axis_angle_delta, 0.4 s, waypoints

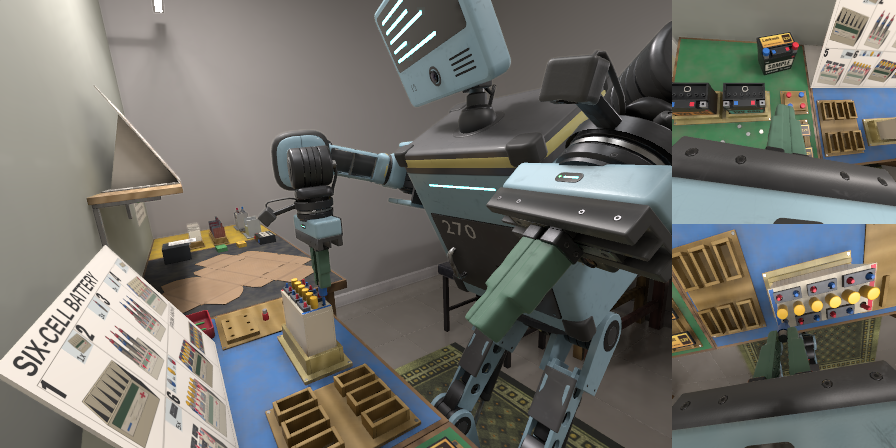R 467 -45 179, 0 0 -100, 0 -100 0, 11. L 496 342 284, 69 -17 -70, -24 -97 0, 0. Base. Camera 675 485 408, -41 -88 -22, -89 44 -10

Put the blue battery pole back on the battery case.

right position: -0.1 -0.3 -0.9; rotation: -0.13 0.40 0.91 0.3; gripper: 0.0
left position: 0.0 0.0 -0.1; gripper: 0.0
base: 0.1 -0.1 0.0
